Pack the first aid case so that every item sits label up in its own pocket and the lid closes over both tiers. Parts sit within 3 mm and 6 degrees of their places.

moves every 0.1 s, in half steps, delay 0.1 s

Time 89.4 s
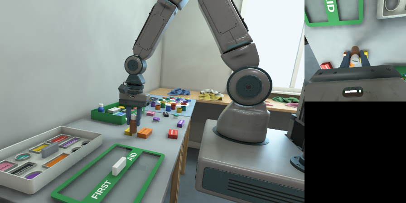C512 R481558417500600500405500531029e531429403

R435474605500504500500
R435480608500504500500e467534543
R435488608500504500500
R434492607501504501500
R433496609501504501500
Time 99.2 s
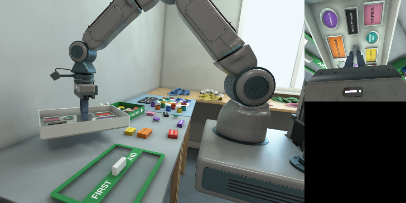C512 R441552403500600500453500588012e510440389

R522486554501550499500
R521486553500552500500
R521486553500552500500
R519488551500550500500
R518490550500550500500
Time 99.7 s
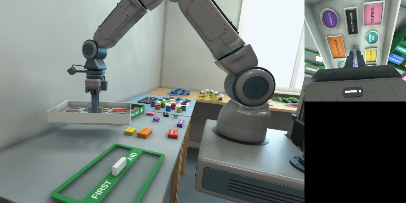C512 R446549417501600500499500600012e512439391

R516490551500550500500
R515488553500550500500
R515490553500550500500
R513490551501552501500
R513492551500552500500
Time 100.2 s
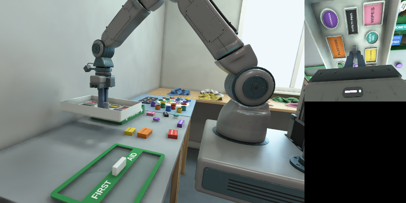C512 R450547431500600500545500590012e512439394

R513490551500550500500
R513492554501550499500
R511492554500550500500
R511492554500550500500e486512508
R511492557501550501500
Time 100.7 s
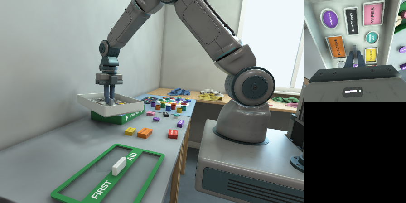C512 R453545445501600499580500559012e510441397

R511494557501550501500
R509494558500552500500
R510494562500552500500
R508496565500550500500
R508496568500550500500
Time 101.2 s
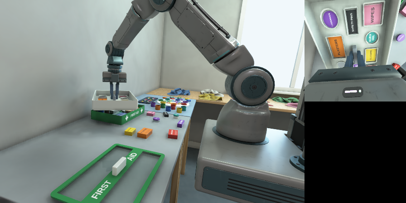C512 R455545460500600499599500516012e507446402

R506498572500550500500
R507498574500550500500
R506500575503546500500
R505502574503540500500
R505506565500532500500
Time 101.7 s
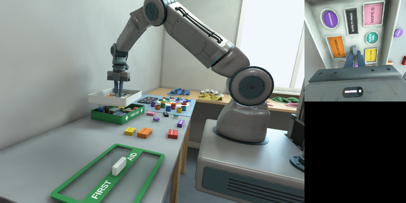C512 R456545480501600500596499473012e502455412

R505506557500522500500
R505506542500512500500
R502502525
R500500511
R500498503501500501500
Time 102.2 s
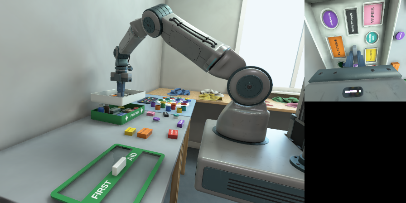C512 R457547490501600499593499462012e501461419

hold
hold
R500498500
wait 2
R500510500
R500522500
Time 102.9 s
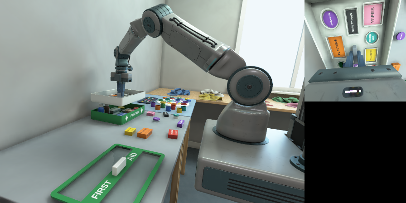C512 R457547490500600500593500462012e501461419

R500534500
R500534500
R500534500
R500530500
R500524500
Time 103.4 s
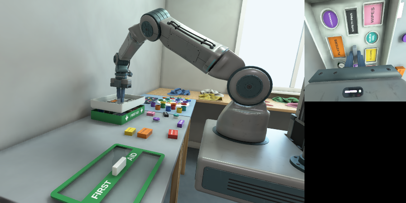C512 R457557490500600499593500462012e500465421

R501518499
R501512499
R500508500
hold
hold
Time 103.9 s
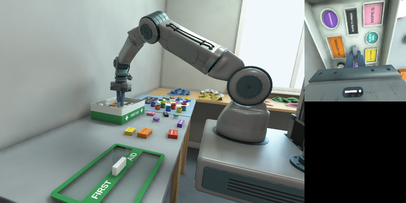C512 R457560490500600499593500462012e499466421

hold
R501500501500500500514
hold
hold
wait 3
R500482500
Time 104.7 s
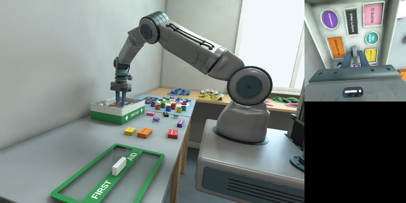C512 R457560490500600499593500462026e499466421

R501464499
R506450500
R518452504500500500532
R551458515e523466495
R589468522500496500500e533456499
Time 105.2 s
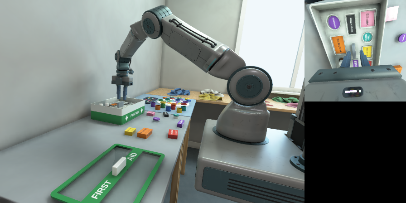C512 R461550491500600500593500462057e503459420

R614480528500494500500
R627494533500494500500
R630510533499494499500
R623520531499494499500
R593534524500494500500
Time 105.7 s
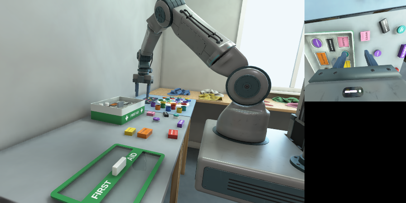C512 R493549499500600499595500467058e515450425

R561544516
R530544507
R510536502
R500522500
hold
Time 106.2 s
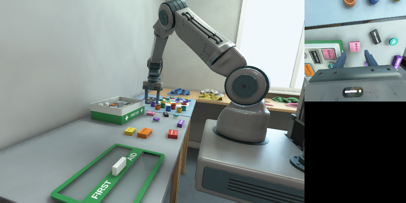C512 R501559501500600499595500469058e516452429

hold
hold
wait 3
R500510500
R500524500
R500536500
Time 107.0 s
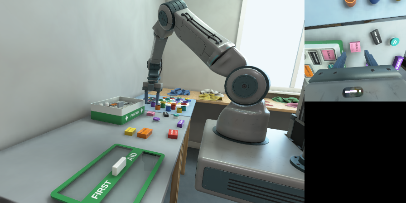C512 R501560501500600500595500469058e516453430

R500540500
R499540499
R499540499
R500536500
R501530501
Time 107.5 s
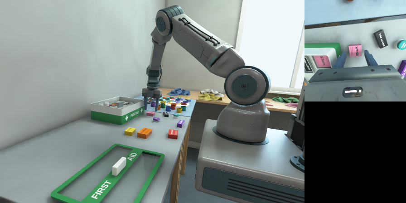C512 R501570501500600499595500469058e514458434

R500516500
R501506499
hold
R500500500500500500482
hold
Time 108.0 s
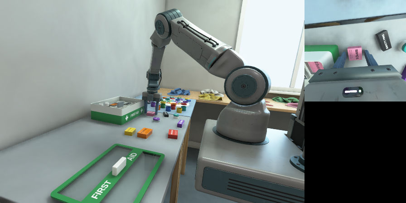C512 R501573501500600499595500469058e513459434

hold
hold
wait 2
R500484500
R500464500
R500436500
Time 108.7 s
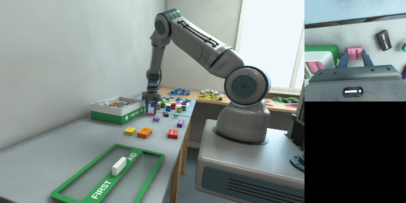C512 R501571502500600499595500469041e514457433

R500418500
R491412503
R474422505499502499500
R446440513499504499500e483506488
R422460520500508500500
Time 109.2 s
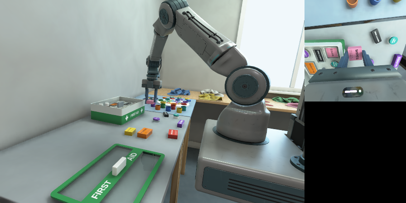C512 R498551502500600499595500468041e515451428

R412484524500508500500
R419504523500508500500
R443518516
R469520508
R489512503
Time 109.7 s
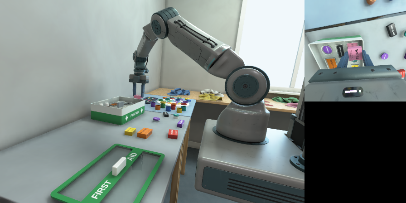C512 R479550507501600499593499463041e509461431

hold
hold
hold
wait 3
R501512501499502501500
R501526501
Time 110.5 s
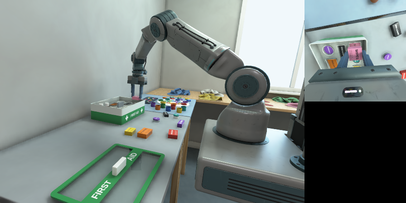C512 R478551507500600499593500463041e509462432

R501534501
R500532500
R500526500
R500518500
R500512500
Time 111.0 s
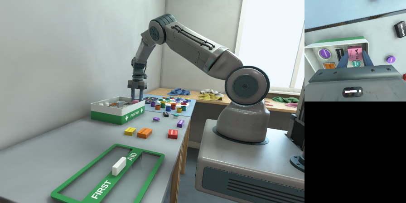C512 R478559508500600498592500462041e507465433

R500508500
hold
hold
R500500500500500500506
hold
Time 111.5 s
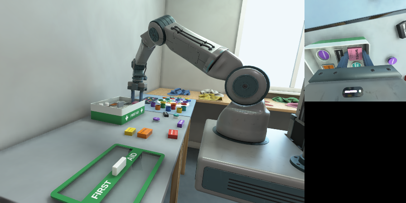C512 R478560508500600499592500462042e507466433

hold
hold
R500482500
R500464500
R501450496
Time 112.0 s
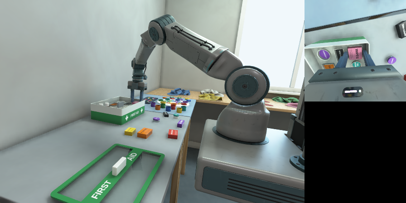C512 R478557508499600499592500462047e508464433

R506450492500500500507
R523460472504498499500
R545478448507496496500
R568498423514496495500e510428418
R580518411520494492500
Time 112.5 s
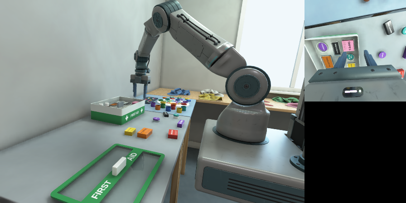C512 R487549498501600504593500464054e511450421

R582536406521492490500
R579548409520492492500
R569556422516494493500
R557556436511498494500
R537546458506498497500
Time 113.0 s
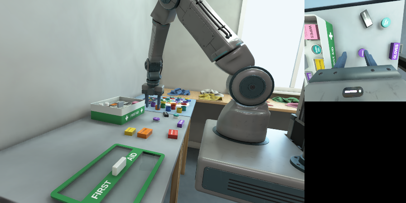C512 R506561476506598521595500469054e514440405

R520534475
R510516490501500499500
R504506496
hold
R500500500
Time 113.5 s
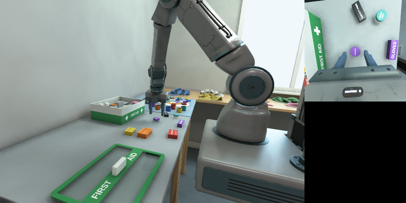C512 R509566473507597523595500470054e514440405

hold
hold
hold
R500514500
R499528501
R499536501497500500500
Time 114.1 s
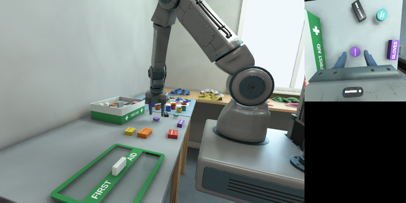C512 R509568473507597522595500470054e513441407

R500532500
R500520500500500500500
hold
R500500500
R500500500500500500481
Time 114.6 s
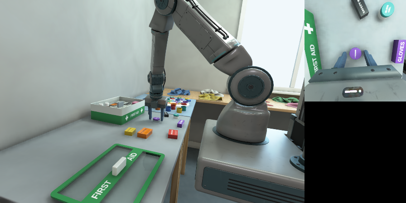C512 R509573473507597522595500470054e512444410

hold
hold
hold
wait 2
R499484501
R496464504
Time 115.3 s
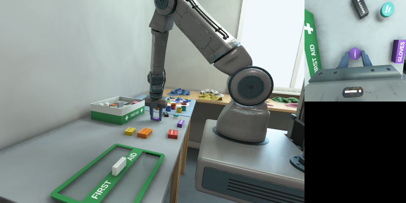C512 R509572473508597522595499470037e512443409

R481436515500496500500
R464418532500492500500
R440416550500484500500
R423426564500474500500
R411444575500466500500
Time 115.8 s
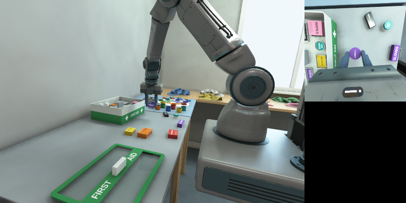C512 R497553483505597522598500481037e514440405

R407458579500460500500
R401472579500454500500
R400482581501452501500
R398494582501454501500
R400504581501458501500
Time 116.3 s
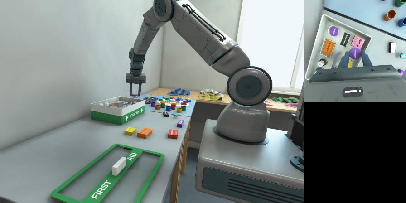C512 R471546504496597522598500520037e510451420

R410516574501468501500
R426522561500476503500
R449522542500486503500
R469516525501494501500
R484508510
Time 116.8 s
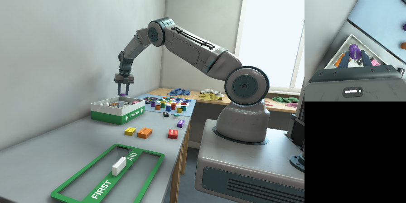C512 R454550518491597521592500539037e506469434

hold
hold
hold
hold
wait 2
R499514499
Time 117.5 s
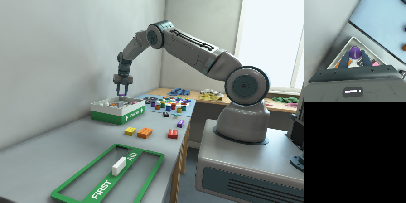C512 R454551518491597521592500539037e506470435

R499526499
R499534499
R500530500
R500526500
R500520500
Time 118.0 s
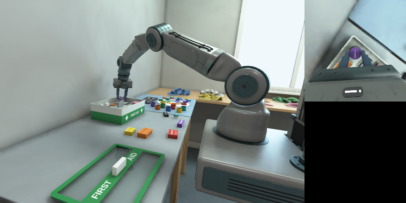C512 R453558518491597521592500539037e505473435

R500512500
R500508500
hold
hold
R500500500500500500509
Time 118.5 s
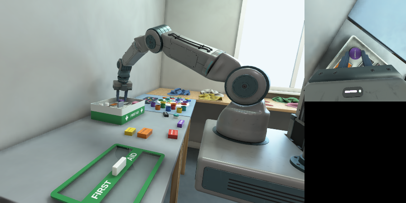C512 R453560518491597522592500539037e504474436

hold
hold
hold
R503482500
R504462499
R514446497
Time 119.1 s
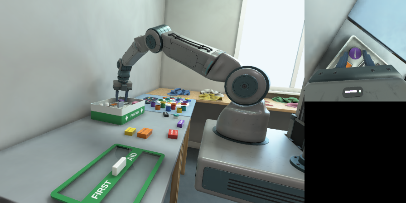C512 R453558518491597521592500539046e505472435

R533446493497502500496e513458485
R571456487493506498500
R606472477490510496500
R631490471487516496500
R638506469486518494500
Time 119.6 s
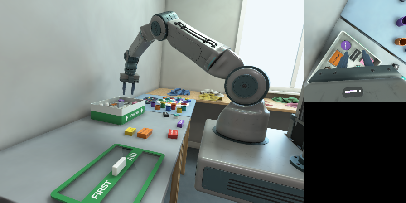C512 R471547514493598517594500534042e513456431

R638520469485520496500
R638528469483520494500
R635538469483520497500
R628548471486518497500
R612556475489514497500
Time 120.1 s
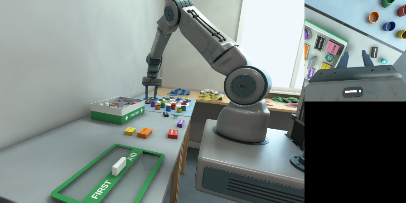C512 R506554506498600504599501516042e525447433

R592558480492510497500
R561550485
R534536492497502500500
R511518497
hold
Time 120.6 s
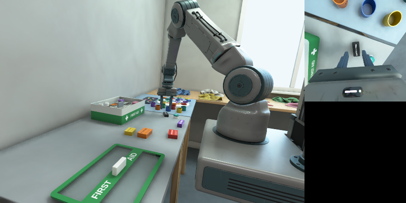C512 R524566502499600499599501510042e529448438

R500500500
hold
hold
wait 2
R500512500501500499500
R500526500
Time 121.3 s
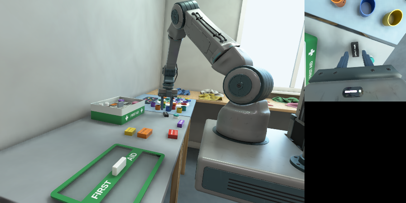C512 R524567503500600499599500510042e529449438

R500534500
R501532501e491518511
R500520500e491512506
Re496504501
R500498500
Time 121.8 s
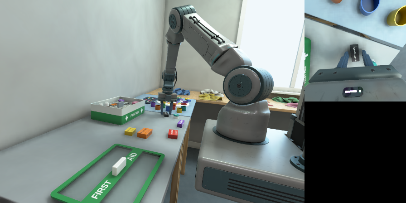C512 R524574503500600499599500510042e527452441

R503498500500500500481
hold
R500500500
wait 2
R500500500500500500497
hold
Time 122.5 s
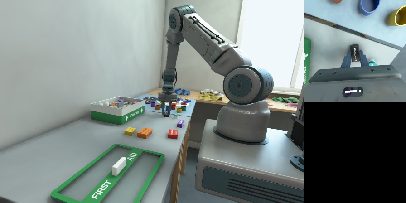C512 R524573503500600499599500510025e527452441

hold
R497484500
R490464501
R467436504500504500500
R445420506500508500500
R415418510500516500500
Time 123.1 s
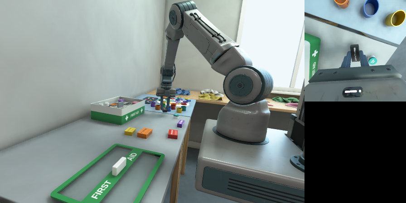C512 R518562503500600500600500507025e526448435

R395430513500524500500
R382446514500532500500
R378460515500536500500
R373474515500538500500
R371486517500536500500
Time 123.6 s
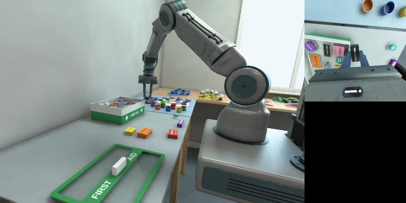C512 R488548507500600499598499479025e514455431

R384504515500530500500
R404514513500522500500
R433518509500512503500
R459516507500506503500
R483510503
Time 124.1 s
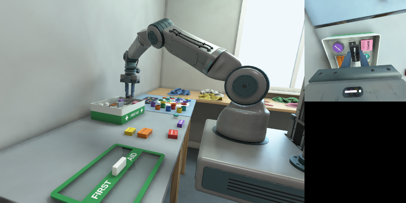C512 R466551510500600499593499462025e506470435

hold
hold
hold
hold
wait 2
R499512501
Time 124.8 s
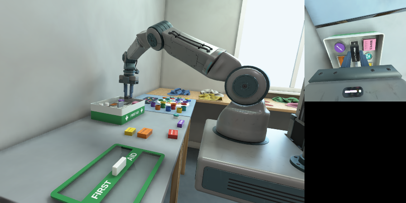C512 R465551510500600499593500462025e506471435

R499526501
R499534501
R501530501
R501524501
R500520500
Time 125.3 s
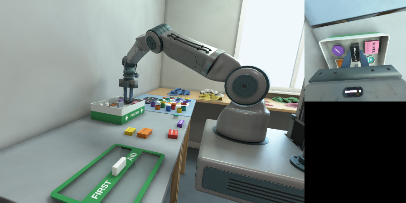C512 R465558510500600499593500462025e505474436

R500514500
R500508500
hold
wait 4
R500500500500500500509
hold
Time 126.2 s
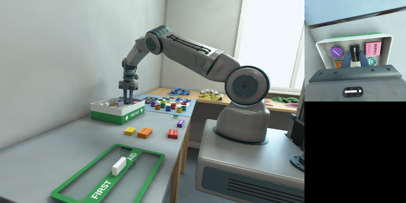C512 R465560510500600499593500462025e504475437

hold
hold
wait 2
R501484499
R506466497500500500514e500484489
R524454493
